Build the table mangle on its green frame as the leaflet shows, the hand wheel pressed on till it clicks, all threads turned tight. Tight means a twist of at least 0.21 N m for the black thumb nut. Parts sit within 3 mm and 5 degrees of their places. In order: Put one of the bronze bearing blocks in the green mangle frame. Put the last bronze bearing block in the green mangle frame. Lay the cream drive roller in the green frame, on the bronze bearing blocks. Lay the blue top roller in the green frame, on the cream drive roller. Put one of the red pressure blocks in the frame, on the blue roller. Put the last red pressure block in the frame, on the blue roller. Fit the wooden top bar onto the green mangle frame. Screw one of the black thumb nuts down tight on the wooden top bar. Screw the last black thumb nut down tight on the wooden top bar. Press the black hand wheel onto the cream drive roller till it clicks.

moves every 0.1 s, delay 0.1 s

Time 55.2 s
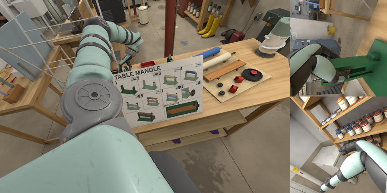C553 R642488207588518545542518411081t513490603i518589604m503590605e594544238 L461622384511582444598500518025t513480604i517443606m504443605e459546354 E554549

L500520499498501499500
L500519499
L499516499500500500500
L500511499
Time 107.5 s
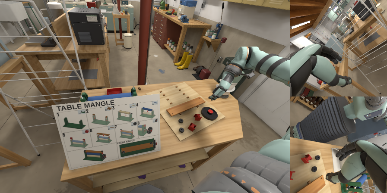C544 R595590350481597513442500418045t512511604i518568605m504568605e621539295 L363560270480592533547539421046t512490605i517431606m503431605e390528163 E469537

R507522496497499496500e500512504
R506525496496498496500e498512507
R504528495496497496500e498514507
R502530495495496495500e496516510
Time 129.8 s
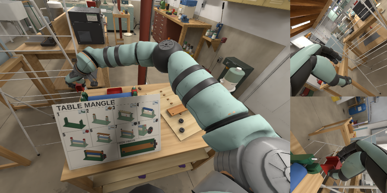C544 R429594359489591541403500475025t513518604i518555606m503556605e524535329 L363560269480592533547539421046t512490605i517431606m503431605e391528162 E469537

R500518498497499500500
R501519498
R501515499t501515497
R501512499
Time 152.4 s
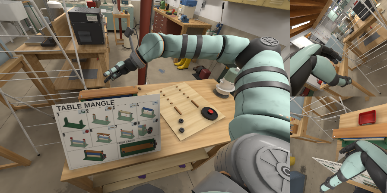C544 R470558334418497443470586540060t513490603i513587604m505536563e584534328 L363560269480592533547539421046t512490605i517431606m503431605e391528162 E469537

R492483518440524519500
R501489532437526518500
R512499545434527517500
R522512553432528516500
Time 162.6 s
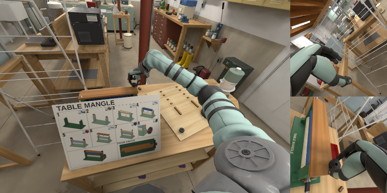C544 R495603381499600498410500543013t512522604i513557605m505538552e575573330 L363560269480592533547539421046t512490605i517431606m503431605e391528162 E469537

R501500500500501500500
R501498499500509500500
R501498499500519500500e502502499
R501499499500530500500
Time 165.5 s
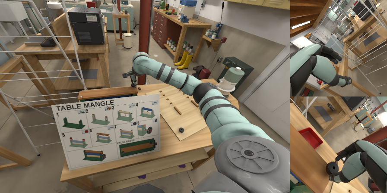C544 R492603383500600500467500594025t508511605i513559605m505537558e566572332 L363560270480592533547539421046t512490605i517431606m503431605e390528163 E469537

R499499481500497500500t507511499
R510499482500496500500t501504499
R516498489500496500500t498500500i500501500m500500502
R517497499500497500500t497498500
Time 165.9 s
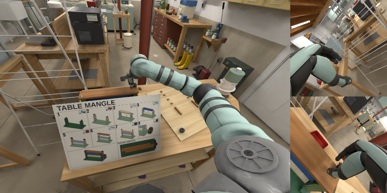C544 R493603376500600500461500592014t515521604i513560605m505537560e573572331 L363560269480592533547539421046t512490605i517431606m503431605e391528162 E469537

R517499505500497500500
R520500506500497500500i499496500
R522500505500497500500i498491499
R514499511499497500500i499486499
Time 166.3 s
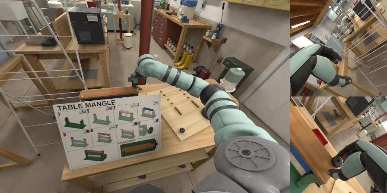C544 R500603379500600500456500590020t513520604i513568606m505537562e580571329 L364560269480592533547539421046t512490605i517431606m503431605e392528162 E469537

R501499517499497500500i500486498
R490498515500497500500i500496499
R485499507501497500500i500502500m500499501
R485499498501497500500
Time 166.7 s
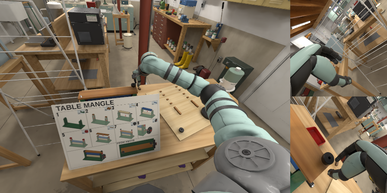C544 R498603385500600499452500588014t513520604i513556604m505537562e574572331 L363560269480592533547539421046t512490605i517431606m503431605e391528162 E469537

R486498492500496500500
R484498492500496500500
R482499492500497500500t508506500
R491499486500497501500t509510500
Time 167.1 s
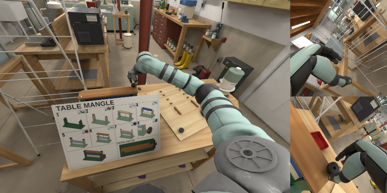C544 R491603382500600499447500585024t508511605i513559605m505536563e569572332 L363560269480592533547539421046t512490605i517431606m503431605e390528163 E469537

R503499481501497501500t506511499
R513498485500497500500t501503500
R517498493500496500500t498499500
R516499502500496500500
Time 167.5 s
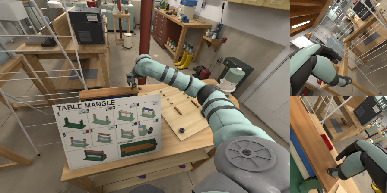C544 R494603376500600500443500582014t515521604i513559605m505536563e577572330 L363560269480592533547539421046t512490605i517431606m503431605e391528162 E469537

R515499508500497500500
R519499510500497500500t499499500
R521500510500497500500i498492499
R512500514500497500500i499487499
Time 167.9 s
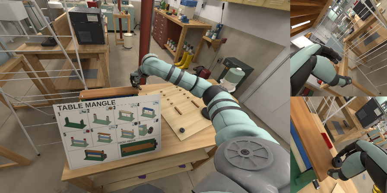C544 R501603380499600500437499578020t513519604i513567606m505536563e582571328 L364560269480592533547539421046t512490605i517431606m503431605e392528162 E469537

R498499516499497500500i500487499
R487498511500497499500i500496500
R483499504501497499500i500501500
R485499496500497500500i500503500
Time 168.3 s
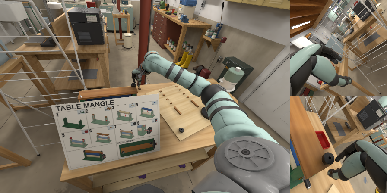C544 R497603385500600500434500575015t513519604i513556605m505536562e574572330 L363560269480592533547539421046t512490605i517431606m503431605e391528162 E469537

R488498489500497501500
R486498488500497501500t505504500
R485499489500497500500t507507500
R494499485500497500500t508511499
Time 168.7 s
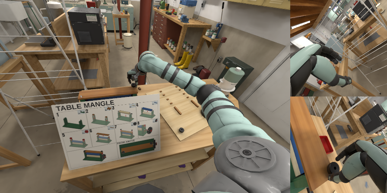C544 R491603381500600499430500572023t509512605i513559605m505536562e571573331 L363560269480592533547539421046t512490605i517431606m503431605e390528162 E469537

R506499482500496500500t505511499
R515498488500496500500t501503500
R518498496500497501500t498499500
R516499505500497501500t498497500
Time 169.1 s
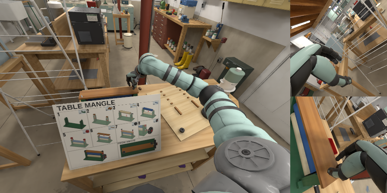C544 R495603376500600500426500568014t515522604i513559605m505536562e579572329 L363560269480592533547539421046t512490605i517431606m503431605e391528162 E469537

R513499511500496500500t498498500
R516499513500497499500
R518500513500498499500i499492499
R508500515500497500500i499488499
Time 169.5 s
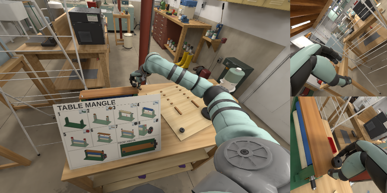C544 R501603381500600500423500563019t513520604i513567606m505536562e582572328 L363560269480592533547539421046t512490605i517431606m503431605e392528162 E469537

R494499515500497500500i500488499
R485498508500497500500i500496500
R483498500501497500500i500501500
R487498492501497500500
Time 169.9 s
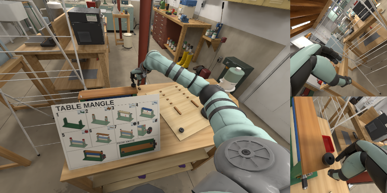C544 R496603385500600499420500560014t513519604i513557605m505536562e573572330 L363560269480592533547539421046t512490605i517431606m503431605e391528162 E469537

R491499487500496500500i500502500
R488499485500496501500t505503500
R486499485500497501500t508506500
R496499484500497500500t508510500e502505498
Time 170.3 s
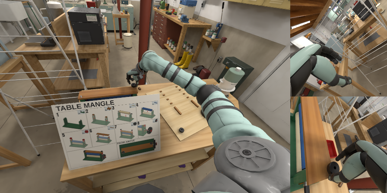C544 R490604380499600500416500555022t511513605i513559605m505536562e572573331 L363560269480592533547539421046t512490605i517431606m503431605e390528162 E469537

R510499484500497500500t506511499
R518499491500497500500t500503500
R518498500500496500500t498499500
R514499507499496500500
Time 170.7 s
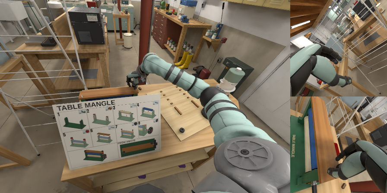C544 R495603376500600500414500551013t515522604i513559605m505536562e579574328 L363560269480592533547539421046t512490605i517431606m503431605e391528162 E469537

R510499512499497500500
R513499516500497500500
R515500517500497500500i499493499
R505500517500497500500i499489499
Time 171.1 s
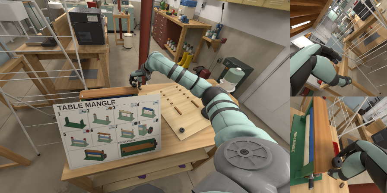C544 R500603381499600499411500546020t513520604i513568606m505536562e579573329 L363560270480592533547539421046t512490605i517431606m503431605e392528163 E469537

R492499514501498500500i500488499
R490498507501499499500i500496500
Ri500501500
R498498499500500500500
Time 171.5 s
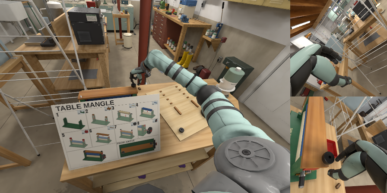C544 R497604386500600500410500543014t513519604i513557605m505536562e572573330 L363560269480592533547539421046t512490605i517431606m503431605e391528162 E469537

hold
R501499499
R495498497
R489497495501500501500
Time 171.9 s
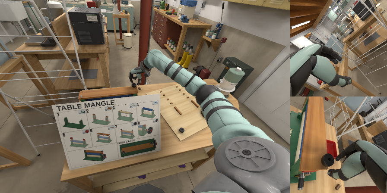C544 R496604386500600499410500543015t513520604i513559605m505536562e572573331 L363560269480592533547539421046t512490605i517431606m503431605e391528162 E469537

R490498490
R492498485
R490498484t505504500
R488498484t508507500
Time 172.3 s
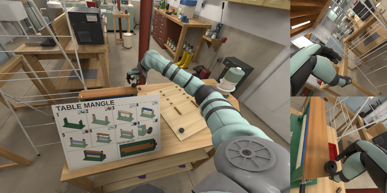C544 R492603382499600501410499543023t506512604i513559605m505536562e572574330 L363560269480592533547539421046t512490605i517431606m503431605e391528162 E469537

R497498483t510511499
R511499485t507513499
R518499493t501504499
R517499502t498499500
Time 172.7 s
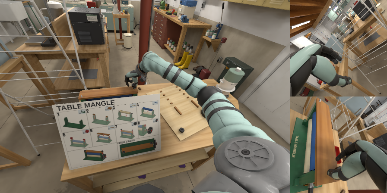C544 R495603376499600501410499543013t516522604i513559605m505536562e578574329 L363560269480592533547539421046t512490605i517431606m503431605e391528162 E469537

R512499509
R509499513
R512499515
R514500515i499493499
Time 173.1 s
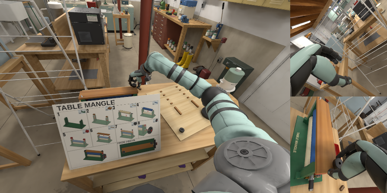C544 R498603380499600500410499543019t513520604i513566606m505536562e579573329 L363560270480592533547539421046t512490605i517431606m503431605e391528163 E469537

R504500515i499490499
R490499512i500490499
R483498505i500497500
R484498497i500501500
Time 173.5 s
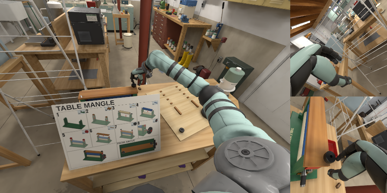C544 R495604386499600500410499543015t513519604i512557605m505536562e572573330 L363560269480592533547539421046t512490605i517431606m503431605e391528162 E469537

R489498490
R493498485500500500500
R491498483
R488498483t508507500
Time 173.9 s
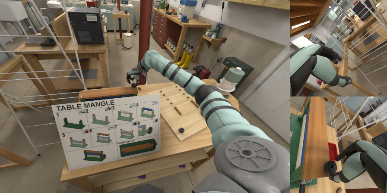C544 R492604382500600500410500543023t506512604i512559605m505536562e572573330 L363560269480592533547539421046t512490605i517431606m503431605e391528162 E469537

R497498483t509511500
R511499485t507512499
R518499493t501504500
R517499502t498499500
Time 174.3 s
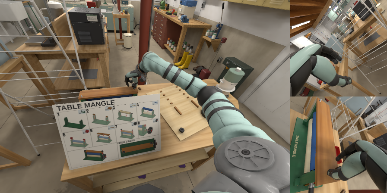C544 R495604376500600500410499543013t516522604i512559605m505536562e578574329 L363560269480592533547539421046t512490605i517431606m503431605e391528162 E469537

R512499509
R509499513
R512499516
R514500516i500492499
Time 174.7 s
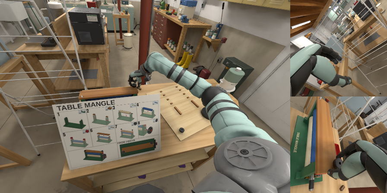C544 R498603380499600500410499543019t513520604i513566606m505536562e578573329 L363560270480592533547539421046t512490605i517431606m503431605e391528163 E469537

R504500514i500490499
R490498512i501491499
R483497505i500498500
R484498497i500501500
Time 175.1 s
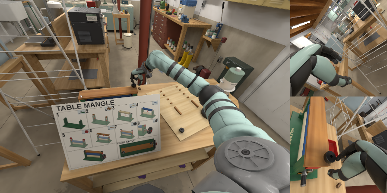C544 R496604386499600500410499543015t513519604i513557605m505536562e572573331 L363560269480592533547539421046t512490605i517431606m503431605e390528162 E469537

R489499490
R493499485
R491498483
R488498483t509507500
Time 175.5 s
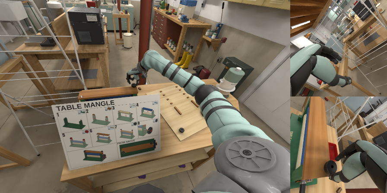C544 R492604381500600500410500543024t506511604i513559605m505536562e571573330 L363560269480592533547539421046t512490605i517431606m503431605e390528162 E469537

R497499483t510511500
R511499485t507512499
R518499493t501504500
R517498502t498499500
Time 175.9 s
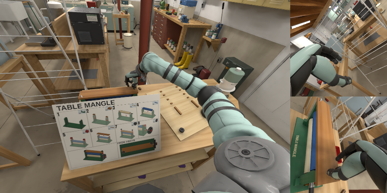C544 R494604376500600500410499543013t516521604i513559605m505536562e578573329 L363560269480592533547539421046t512490605i517431606m503431605e392528162 E469537

R512499509
R509500513t498498500
R512500515i499497500
R514500516i499493500
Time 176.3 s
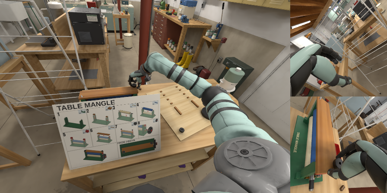C544 R499604381499600500409499543019t513520604i513567606m505536562e579573329 L363560270480592533547539421046t512490605i517431606m503431605e392528163 E469537

R504500515i499490499
R491499513i500490499
R490497507i500498500
Ri500501500
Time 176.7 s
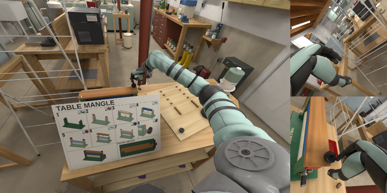C544 R497604386499600500410499543015t513519604i512557605m505536562e573573330 L363560269480592533547539421046t512490605i517431606m503431605e391528162 E469537

R499499499
hold
R500499499
R495498497
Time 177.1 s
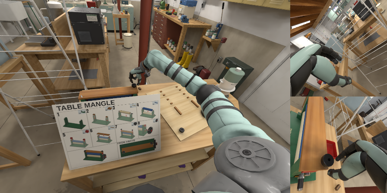C544 R496604386499600500410499543015t513519604i512559605m505536562e573573331 L363560269480592533547539421046t512490605i517431606m503431605e391528162 E469537

R490498495500500499500
R491498490
R493498486
R490498484
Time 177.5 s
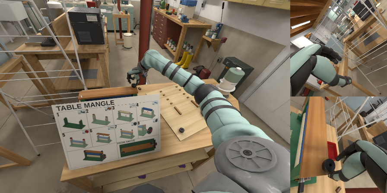C544 R493604383501600500410500543020t507515604i512559605m505536562e572573331 L363560269480592533547539421046t512490605i517431606m503431605e391528162 E469537

R488498483t508507500e496506499
R498498483t509511500
R511499485t507513499
R517499493t501504499
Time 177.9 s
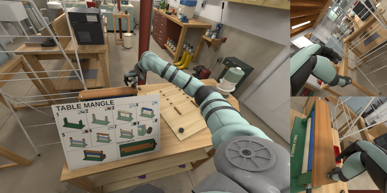C544 R493604376500600500410500543015t515520604i512559605m505536562e576574330 L363560269480592533547539421046t512490605i517431606m503431605e391528162 E469537

R517499502t498499500
R513499509
R509499513
R512499516
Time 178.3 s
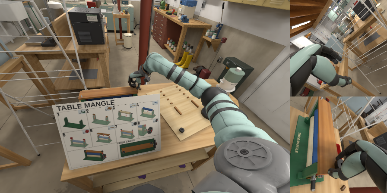C544 R497604379500600500409500542018t513520604i513565606m505536562e578574329 L363560270480592533547539421046t512490605i517431606m503431605e391528163 E469537

R515499516i500493499
R505499515i500490499
R490499512i500490499
R483498505i500498500
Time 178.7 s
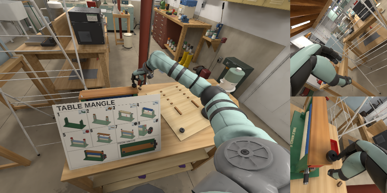C544 R499604385500600500410500543015t513519604i513559605m505536562e573573330 L363560269480592533547539421046t512490605i517431606m503431605e391528162 E469537

R484498497i500501500
R489498490
R493498485
R491498483i500501500
